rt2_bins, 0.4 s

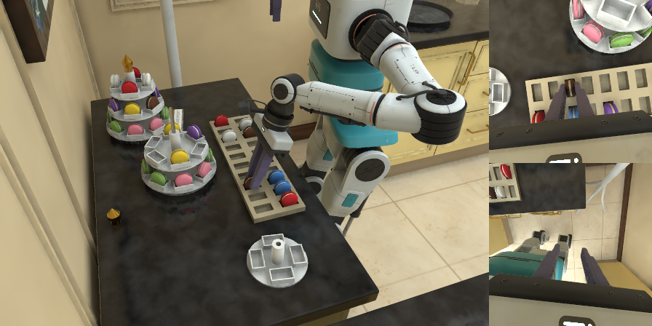R 240 -179 249, 0 0 -100, 0 -100 0, 50. L 379 387 34, 30 6 -95, 21 -98 0, 21. Base. Camera 472 1120 707, -7 -76 -64, -99 10 -1

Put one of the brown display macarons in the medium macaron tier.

0 128 128 128 128 128 128 155 133 128 160 128 128 132 225 128 128 128
